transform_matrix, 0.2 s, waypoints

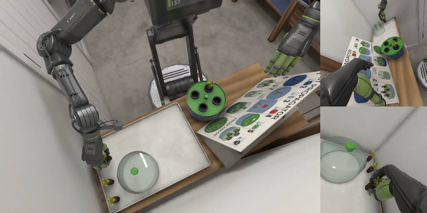R 499 -462 84, 0 0 -100, 93 -36 0, 18, tips 15 32 125, 24 65 126, 6 65 125, -10 40 61, -21 40 56. L 363 247 218, 1 1 -100, -60 80 0, 96, tips 15 12 123, 21 -106 124, 4 -106 125, -13 -107 122, -28 -104 102. Base. Camera 654 -213 811, -38 2 -93, 27 96 -9
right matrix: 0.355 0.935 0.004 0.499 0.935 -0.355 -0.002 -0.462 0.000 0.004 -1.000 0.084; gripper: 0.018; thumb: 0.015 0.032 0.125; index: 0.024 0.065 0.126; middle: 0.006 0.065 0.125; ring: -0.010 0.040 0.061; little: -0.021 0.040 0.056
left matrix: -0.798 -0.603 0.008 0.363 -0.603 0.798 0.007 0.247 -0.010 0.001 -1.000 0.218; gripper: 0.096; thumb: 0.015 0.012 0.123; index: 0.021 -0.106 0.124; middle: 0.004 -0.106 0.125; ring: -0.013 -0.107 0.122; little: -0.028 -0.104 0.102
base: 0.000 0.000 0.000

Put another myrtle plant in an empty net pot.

right matrix: 0.250 0.968 -0.001 0.472 0.968 -0.250 0.003 -0.417 0.002 -0.001 -1.000 0.104; gripper: 0.003; thumb: 0.015 0.036 0.124; index: 0.023 0.063 0.125; middle: 0.006 0.062 0.124; ring: -0.010 0.040 0.062
left matrix: -0.798 -0.603 0.008 0.362 -0.603 0.798 0.005 0.247 -0.009 0.000 -1.000 0.218
